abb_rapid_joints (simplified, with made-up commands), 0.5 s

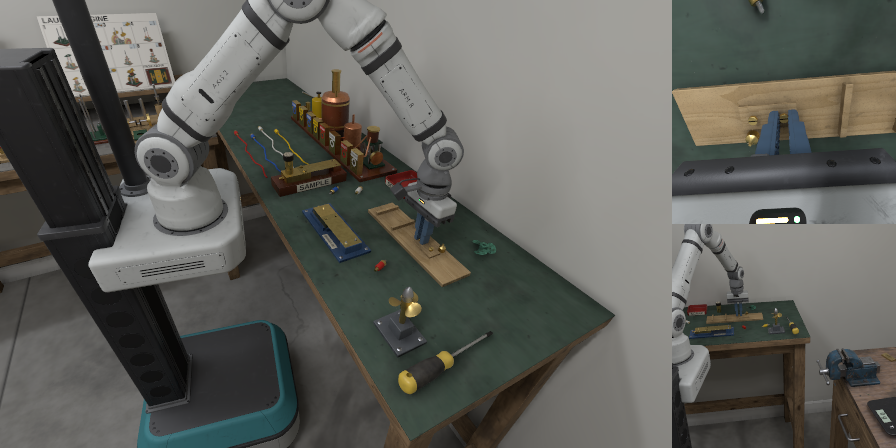R joints 19 38 102 0 40 -31, 574 -176 911, 0 0 -100, -21 98 0, 10. Torso joints 529. Camera 199 -725 1426, 23 76 -61, 96 -26 3
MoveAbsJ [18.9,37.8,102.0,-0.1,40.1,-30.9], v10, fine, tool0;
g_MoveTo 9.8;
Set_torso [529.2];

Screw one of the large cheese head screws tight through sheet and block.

MoveAbsJ [18.1,32.1,106.4,-0.1,41.2,-44.9], v50, fine, tool0;
g_MoveTo 0.0;
